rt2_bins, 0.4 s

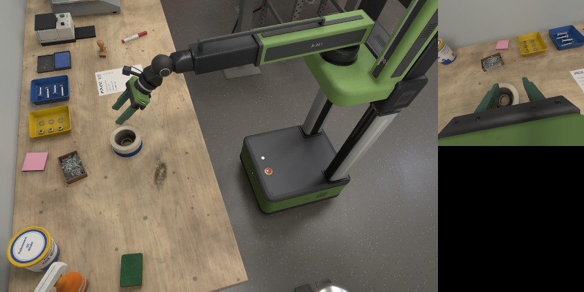R 948 58 139, 70 5 -71, 7 -100 0, 59. Camera 854 856 1058, -20 -52 -83, -96 28 6

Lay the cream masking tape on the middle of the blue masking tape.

1 128 128 128 128 128 128 117
